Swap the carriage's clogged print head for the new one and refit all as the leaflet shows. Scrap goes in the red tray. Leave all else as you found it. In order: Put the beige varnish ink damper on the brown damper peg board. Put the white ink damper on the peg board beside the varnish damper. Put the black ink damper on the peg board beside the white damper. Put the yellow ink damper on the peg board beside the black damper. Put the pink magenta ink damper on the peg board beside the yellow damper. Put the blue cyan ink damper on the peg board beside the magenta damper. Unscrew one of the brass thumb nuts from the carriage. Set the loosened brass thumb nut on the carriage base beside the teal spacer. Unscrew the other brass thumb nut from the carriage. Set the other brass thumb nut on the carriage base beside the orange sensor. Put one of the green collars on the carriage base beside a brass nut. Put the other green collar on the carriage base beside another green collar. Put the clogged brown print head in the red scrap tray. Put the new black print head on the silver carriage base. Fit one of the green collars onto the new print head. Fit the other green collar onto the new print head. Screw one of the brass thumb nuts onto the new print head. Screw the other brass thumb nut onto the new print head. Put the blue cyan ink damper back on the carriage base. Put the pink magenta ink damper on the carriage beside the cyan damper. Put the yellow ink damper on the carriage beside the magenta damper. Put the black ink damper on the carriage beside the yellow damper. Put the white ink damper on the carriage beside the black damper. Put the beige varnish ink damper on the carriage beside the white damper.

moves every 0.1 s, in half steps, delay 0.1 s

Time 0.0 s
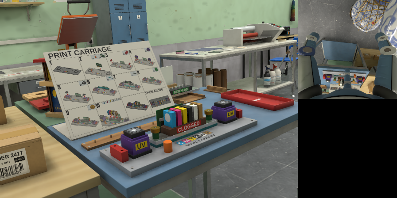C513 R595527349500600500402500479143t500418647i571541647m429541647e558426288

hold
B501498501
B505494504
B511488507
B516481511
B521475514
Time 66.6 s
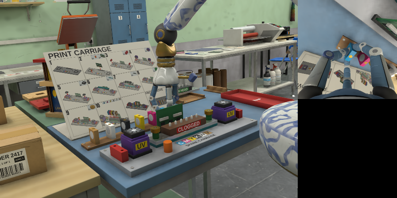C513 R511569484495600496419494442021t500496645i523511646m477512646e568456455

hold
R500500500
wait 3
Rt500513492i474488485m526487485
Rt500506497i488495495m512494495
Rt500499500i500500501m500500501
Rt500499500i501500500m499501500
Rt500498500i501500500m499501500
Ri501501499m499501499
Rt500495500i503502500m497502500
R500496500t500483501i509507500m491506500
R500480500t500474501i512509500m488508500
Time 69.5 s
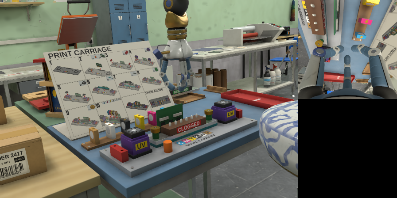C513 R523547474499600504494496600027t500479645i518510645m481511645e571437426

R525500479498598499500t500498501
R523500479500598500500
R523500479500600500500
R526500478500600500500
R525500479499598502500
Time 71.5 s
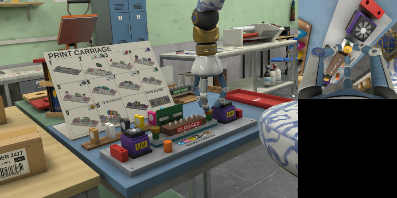C513 R541559458500600500558500419033t500475646i521512647m479512646e565437409

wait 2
R501508498499500502500
R500514496e485508499
R499514497e481510495
R499512497e484508496
R500508500e492506499
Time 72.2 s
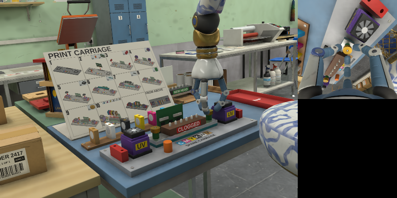C513 R540562458500600500558500419033t500475646i521512647m479512646e563438408

R502504501
hold
R500500500
Rt500502500i497499500m502499500
Rt500505500i496498500m504498500
Ri495498500
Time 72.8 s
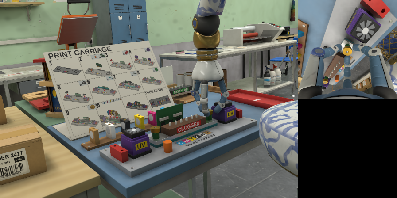C513 R541563458500600500558500419029t500478646i519511647m481511647e562439408

Rt500505500i495497500m504498500
Rt500505500i496497500m504497500
Rt500499500i500499500m504497500
Rt500504498i495497497m504497498
Rt500511495i486492493m512493493
Rt500514494i483491491m515492491
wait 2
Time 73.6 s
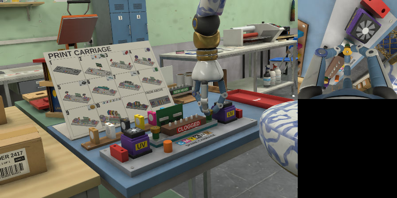C513 R541563458500600500558500419020t500482646i515509646m485509646e562439408

hold
R500500500500466500500
R500500500500430500500
R502498501500406500500
R500498500500394500500i485488490m516494491
R500500500500392500500t500514493i483487489m519493490
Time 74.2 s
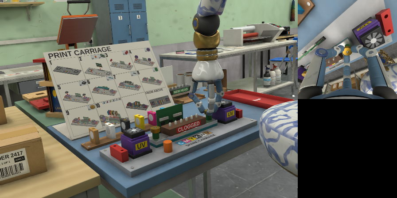C513 R541563458500600500591500460020t500482646i514510646m484507646e564438411

R500498500500390500500t500516492i481486488m521492488
R500498500500388500500i480486487m522491488
R500500500500390500500i480485487
R500498500500390500500
R500498500500390500500
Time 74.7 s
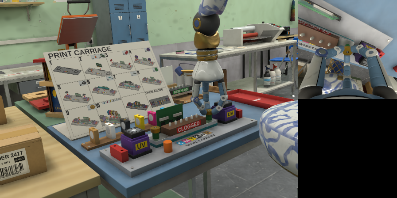C513 R541563458500600500576500565019t500483646i515510646m485507646e571435419

R500500500500388500500
R500498500498390499500m522492487
R500498500498390499500
R500500500500390500500
R500500500500390500500
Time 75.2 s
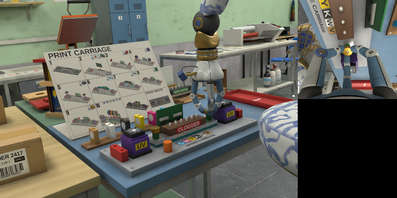C513 R541563458500600500494500600019t500483646i515509646m485508646e574435423

R498498499500390500500
R498498499500390500500
R498500499500390500500i481484487m523493488
R498500499500388500500
R498498499500388500500
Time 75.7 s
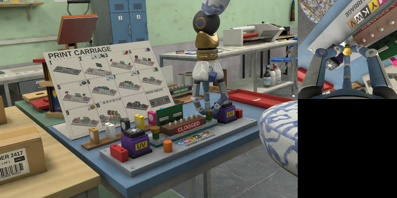C513 R541562458500600500407500537019t500482646i515509646m485508646e579435429

R499498497500390500500
R499500497500390500500
R499500497500388500500
R499498497500390500500
R501498498500390500500
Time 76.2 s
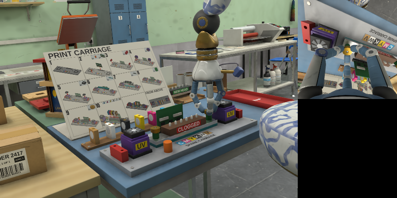C513 R541562458500600500415500448019t500482646i515508646m485508646e582435433

R501500498500388500500
R501500498500388500500
R501498498500390500500
R501498498500390500500e515504516
R501498498500390500500
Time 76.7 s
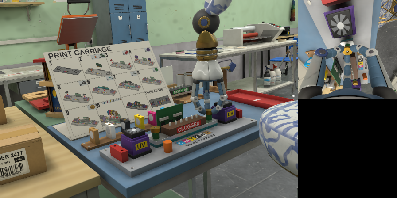C513 R541562458500600500501500400019t500482646i516508647m486508646e587436438

R500498500499402502500
R500498500499418502500i479487487m521493488
R500498500500450500500
R500498500500482500500
Rt500514493i481489489m517493490
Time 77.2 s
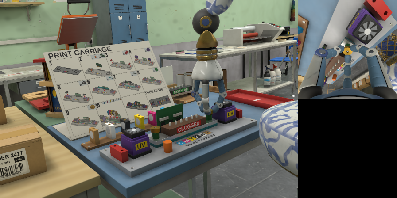C513 R541562458500600500565500424019t500482646i516508647m486509646e591438443

Rt500511495i484490491m514495493
Rt500509496i487492493m512496494
R500498500500502500500t500503499i495497498m504498498
R500500500500504500500t500499500i501500500m500500499
R500498500500506500500t500499500i501500500m499500500
R500498500500510500500t500498500i501500500m499501500
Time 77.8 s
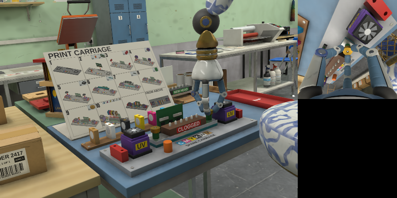C513 R541562458500600500563500423023t500481647i518509647m485510646e590437443

R500496500500536500500t500498500i501501500m499501500
R500492500500566500500t500497500i502501500m498501500
R501490498500588500500t500499500
R501492498500602500500
R500496500500606500500i500501500m498501500
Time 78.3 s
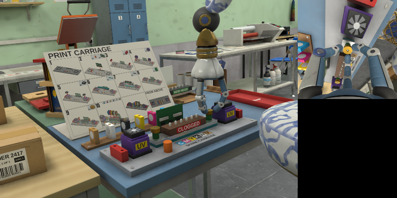C513 R541561458500600500516500401028t500478647i520510647m483511646e588435438

R500498500498608499500t500499500i500501499
R500498500498606499500m498500500
R500498500500608500500
R500500500500606500500
R502500501498606499500
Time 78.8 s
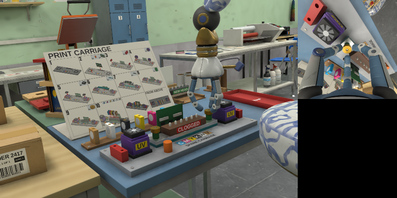C513 R540560458499600500425500434030t500477647i520511646m480511646e584434432

R500500500498606499500
R500500500500608500500
R500500500500608500500
R500500500500608500500
R500500500498606499500
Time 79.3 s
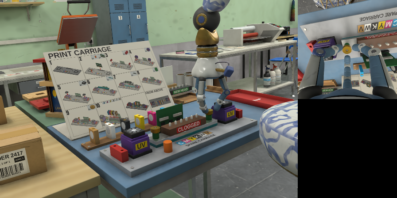C513 R541560458499600500404499526030t500477647i520511646m480511646e581434428

R500500500498606499500
R500500500500608500500
R500498500500606500500
R502498501500606500500
R502500501500606500500
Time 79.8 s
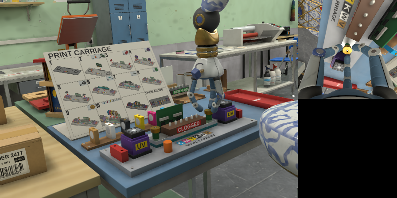C513 R540560458499600500469500595030t500477647i520511646m480511646e578434424

R500500500500608500500
R500500500500608500500
R500500500500608500500
R500500500500606500500
R500500500500606500500
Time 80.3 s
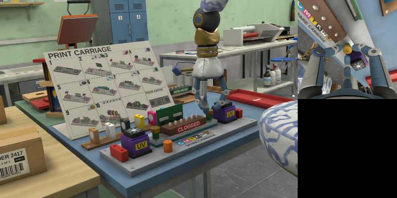C513 R541560458499600500564501577030t500477647i520511646m480511646e574434419

R500502500500604500500
R500508500500596500500
R500512500500582500500
R500508500500550500500
hold
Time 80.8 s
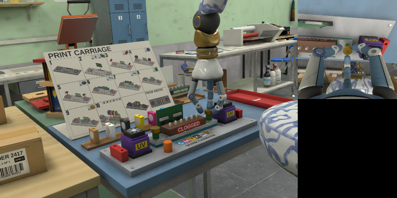C513 R540562458499600500600501504030t500477647i520511646m480511646e569436416

hold
hold
R500500500500496500500t500505500i496498500m504498500
hold
R500500500500494500500t500505500i496498500m504498500
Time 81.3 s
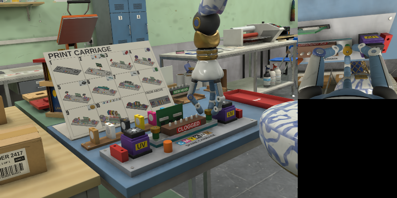C513 R540562458499600500600501502026t500480647i519510646m482510647e569436416

R500500500500488500500t500501500i496498500m502499500
R500500500500464500500t500502499i499500499
R502500501500434500500t500507497i493496496m508495496
R500500500500412500500t500512494i487491492m515492492
R500500500500398500500t500513494i485489492m517492491
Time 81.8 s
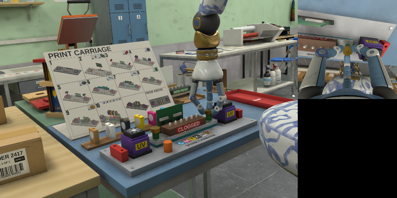C513 R541562458499600500596501529022t500482647i516510646m483509647e570435418

R500498500500394500500t500513494i484489491m518492490
R500498500500394500500
R500498500500392500500
R500498500500392500500i484488491m518493491
R499498502500392500500
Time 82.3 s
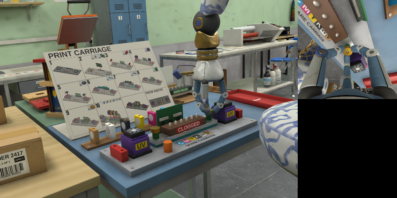C513 R541562458500600500521500598019t500483646i515510646m484508646e575435424

R499498502500392500500
R498498499500394500500
R498498499500394500500m519494490
R498500499500392500500
R498500499500392500500
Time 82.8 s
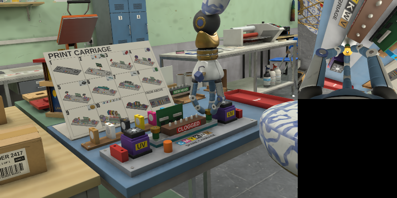C513 R541562458500600500430499571019t500483646i515509646m484508646e579434428

R498498499500392500500
R498498499500392500500
R499500497500392500500
R499498497500392500500
R499498497500392500500
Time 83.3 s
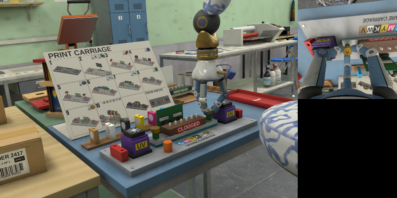C513 R541562458499600500402500479019t500483646i516509646m484508646e583435433

R499500497500394500500i484488490m519495490
R499498497500392500500
R499498497500392500500
R499498497500394500500
R501498498500392500500
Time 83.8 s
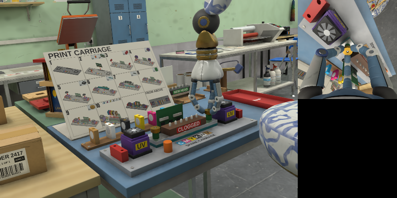C513 R540562458500600500464500407019t500483646i517508646m486509646e587436439

R501498498499392502500i483490490m517494491
R501498498499394502500
R501498498502404501500
R501498498502420501500
R500498500500452500500
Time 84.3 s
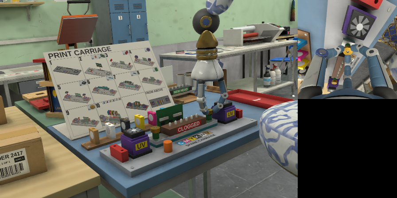C513 R540562458500600500548500412019t500483646i517508646m486509646e591438444

hold
R500498500500498500500t500511495i485492491m513494493
Rt500508496i487493493m510496495
Rt500506497i490495495m508497496
R502498501499502502500t500502499i496498499m503499499
R502498501499504502500t500499500i500500501m500500499
